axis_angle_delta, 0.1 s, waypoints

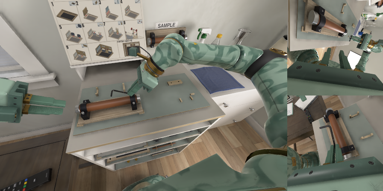R 454 -76 138, 12 63 -76, 97 -25 -6, 4. L 427 155 180, 0 -78 -63, 0 -63 78, 27. Base. Head -20 49. Camera 170 -27 445, 61 -22 -76, -34 -94 0

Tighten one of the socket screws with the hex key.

right position: -1.2 2.6 1.5; rotation: 0.47 -0.24 0.85 7.6; gripper: 0.0
left position: 0.5 -4.4 0.0; rotation: -0.91 -0.23 0.34 0.9
base: 0.0 0.1 0.0
head: 0.3 -0.1
